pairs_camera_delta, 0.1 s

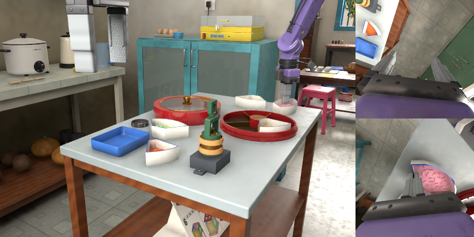R 419 -77 1225, 0 95 31, 22 30 -93, 2. L -109 -89 463, 0 95 31, -24 30 -92, 94. Base. Camera 339, 0 -95 -31

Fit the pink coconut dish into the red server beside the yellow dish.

R: position x=-7 y=-8 z=-15 rotation rx=+0.0 ry=-2.4 rz=-0.8 grip=-2 | L: position x=+0 y=+0 z=+0 | base forward=+0 left=+0 turn_left=+0.0
